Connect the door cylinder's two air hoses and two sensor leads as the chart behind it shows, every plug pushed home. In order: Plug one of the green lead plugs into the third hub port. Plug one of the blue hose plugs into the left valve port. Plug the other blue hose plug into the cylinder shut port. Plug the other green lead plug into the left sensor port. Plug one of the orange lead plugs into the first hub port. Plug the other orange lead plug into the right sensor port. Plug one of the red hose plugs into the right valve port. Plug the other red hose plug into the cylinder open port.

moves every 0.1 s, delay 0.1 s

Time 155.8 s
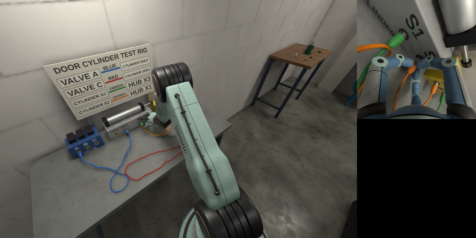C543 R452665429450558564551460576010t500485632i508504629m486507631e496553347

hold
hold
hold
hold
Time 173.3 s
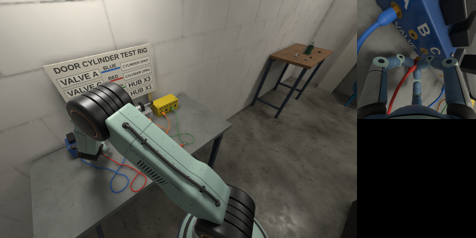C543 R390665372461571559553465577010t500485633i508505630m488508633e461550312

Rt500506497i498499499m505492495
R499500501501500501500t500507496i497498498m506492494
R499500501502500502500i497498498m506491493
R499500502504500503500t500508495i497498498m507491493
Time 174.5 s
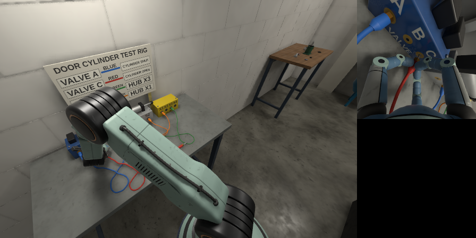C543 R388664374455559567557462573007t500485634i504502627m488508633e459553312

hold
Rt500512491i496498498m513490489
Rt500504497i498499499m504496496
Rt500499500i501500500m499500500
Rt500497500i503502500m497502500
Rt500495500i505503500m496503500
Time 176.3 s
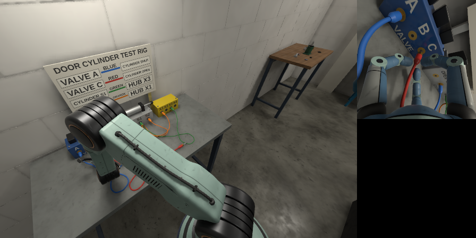C543 R392665369441535573557453568017t500484633i514509633m486508633e455560312

Rt500504500i495497500m505497500
Rt500504500
Rt500504500i496497500m505498500
Rt500505500i495497500m505497500
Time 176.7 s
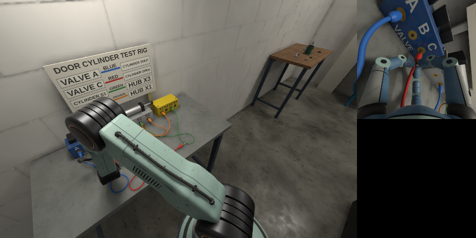C543 R392665369441535573557453568007t500489633i509506633m490506633e454561312

Rt500505499m501499499
Rt500501499i495497500
Ri495497499
Ri495497499
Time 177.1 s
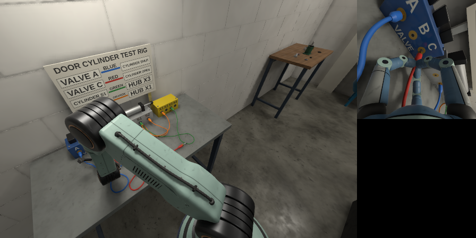C543 R392665369441535573557453568003t500490634i505503633m490507634e454561312

Rt500504497i496498496m505497496
Rt500510494i490495491m512493491
Rt500514490i485492485m517490486
Rt500514490i484491484m518490485
R499500502
R497499504
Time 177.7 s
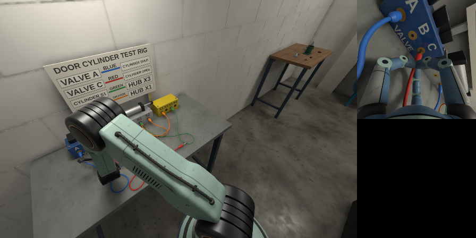C543 R392665369441535573557453568000t500491633i503502632m490506632e454561312

R495499507
R493500510
R491500513
R489500515
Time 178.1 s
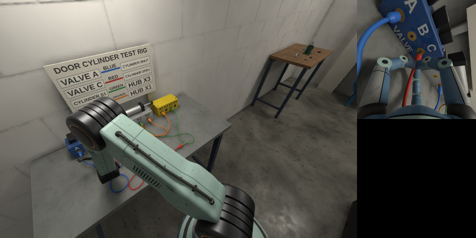C543 R391665371441535573557453568000t500491632i503502631m490506632e454561313

R490501514
R493501511
R493501511501500501500
hold
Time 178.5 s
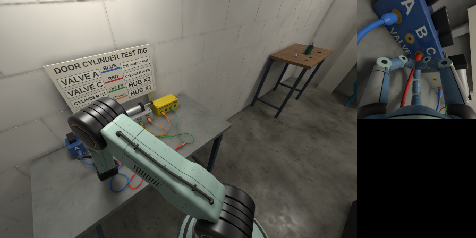C543 R389664373441535573556453568000t500491631i503502631m490505631e454562315

hold
R494501509i485491487
R495501508t500508495i491495492m511494492
R497501506t500497499i505503499m500500498
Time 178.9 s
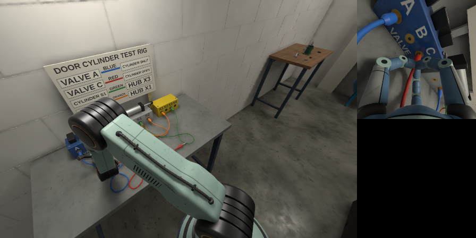C543 R389664373441534573556453568000t500491631i503502631m490505631e454562315

R499500503t500489502i514508502m492505501
R501500501t500488503i516510503m491506502
R503499497t500488503m491506503
R505495494t500495500i506504501m496503501
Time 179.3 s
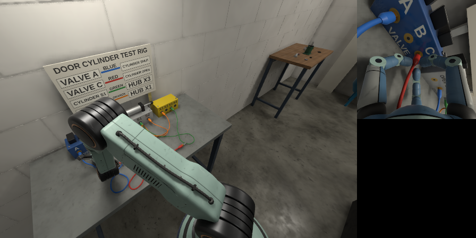C543 R390665372441534573557453567022t500480633i516509632m484509632e455562314

R506490493t500500499i501501500m499501500
R508484490
R510479488
R514480488498503499500
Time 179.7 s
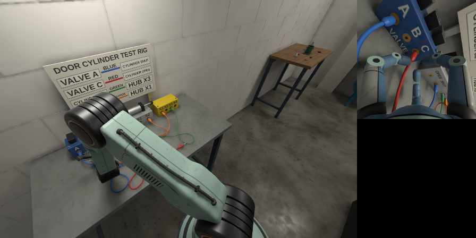C543 R393659369441534573557453568027t500478632i519511633m481511632e456557312

R519484489497507498500
R530489492495513496500
R540493495493518495500
R546496498492520495500
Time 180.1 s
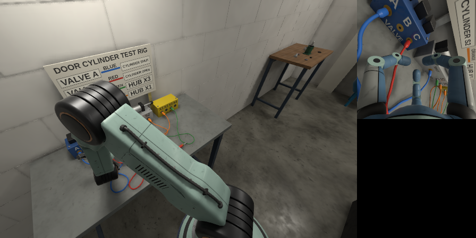C543 R404653365453541578564454562027t500479632i518511633m481511632e461547306

R550498501492520495500
R551500504492520495500
R551502505492521496500
R550503506491521497500
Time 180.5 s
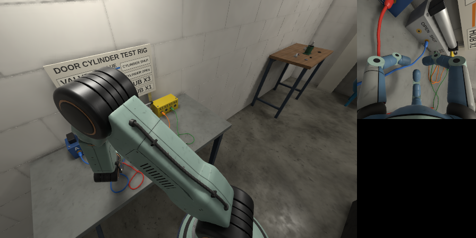C543 R427653365480553582577457547027t500479632i518511633m481511632e467539303

R550504507492521498500
R551504508492522498500
R550505508492522499500
R550505508492524500500
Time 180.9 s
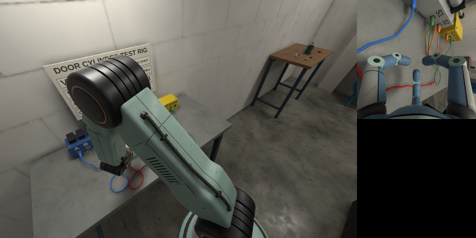C543 R449655368506563577587459526027t500479632i518511633m481511632e473534305

R551506508492525501500
R549507508492525503500
R547507508493526504500
R544506507494526504500
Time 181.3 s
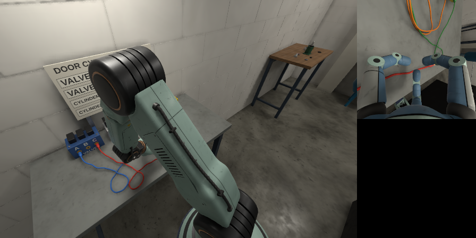C543 R472658371529572562593464498027t500479632i518511633m481511632e479532311

R542506506494526505500
R537506505494524506500
R532505504495522506500
R525504503497516504500
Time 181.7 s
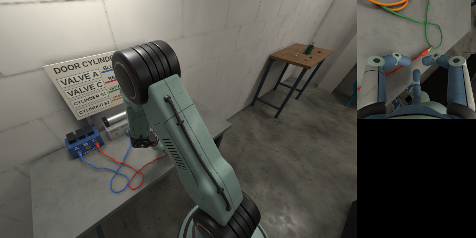C543 R490661374542580542589471466027t500479632i518511633m481511632e486531318

R518503502499508501500
R509502501
R502501500500501499500
hold
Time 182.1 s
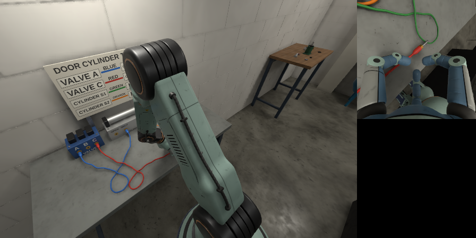C543 R496662374545582535586472457027t500479632i518511633m481511632e490532322

hold
hold
R503502502
R507506505
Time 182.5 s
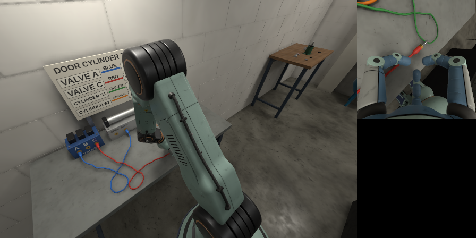C543 R496662374546582535585471456027t500479632i518511633m481511632e489532322

R513511510
R516514514
R516515513
R513514510
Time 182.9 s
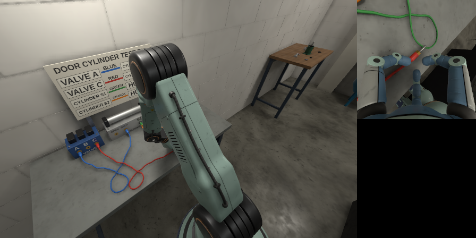C543 R502667379546582535585471456027t500479632i518511633m481511632e490535327

R508513506500499500500
R503511503
R500508501
R500505500
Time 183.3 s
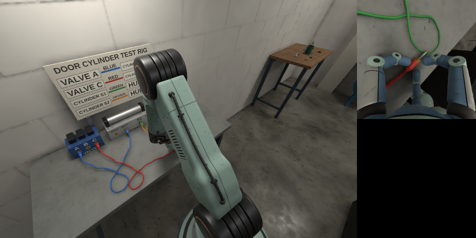C543 R505673381546582535585471457027t500479632i518511633m481511632e491539332

hold
Rt500500501
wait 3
R500501500t500505500i496497500m504497500
hold
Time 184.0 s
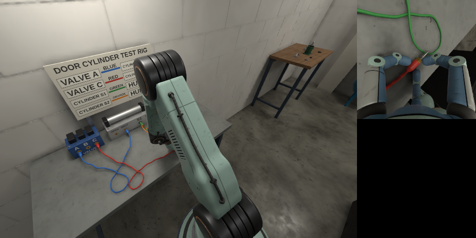C543 R505673381545582535586471457027t500479633i518511633m481511632e490540333

Rt500505500i496497500
R500501500t500504500i495497500m504498500
Rt500504500i495498500m504498500
Rt500499500i499500500m501500500
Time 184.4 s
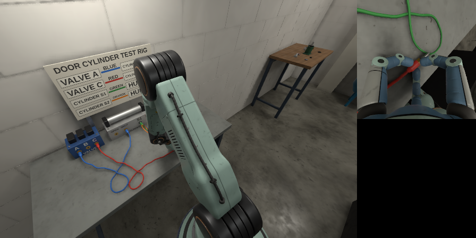C543 R505674381545582535585471457016t500485633i514508633m485508633e490540333

Rt500500498i497498497m502498497
Rt500502497i495497495m504497496
Ri495497497
Rt500503499i497498499
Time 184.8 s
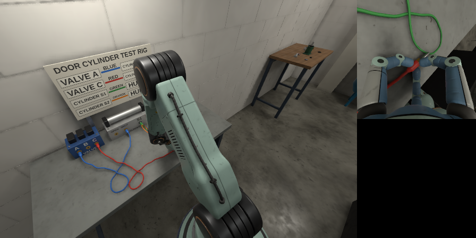C543 R505674381546582535585471457014t500485632i512507631m487508632e490540333

Rm504497498
Rt500504498m505496497
R500500500
R500499500
